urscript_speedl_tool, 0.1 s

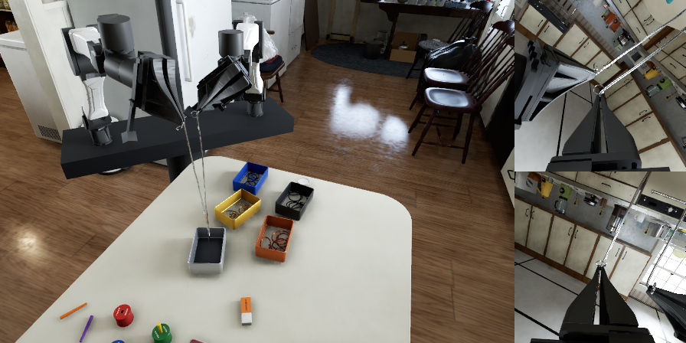R -138 280 539, 79 8 -61, 58 27 77, 2. L -107 288 603, -9 -8 -99, 60 79 -12, 2. Camera 679, 1 59 81, 100 -2 0

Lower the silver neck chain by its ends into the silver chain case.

speedl(in_tool([0.004, 0.001, 0.002, 0.00, 0.00, 0.00]), a=5) # right
rq_move(255) # right
speedl(in_tool([0.000, 0.000, 0.000, 0.00, 0.00, 0.00]), a=5) # left
rq_move(255) # left
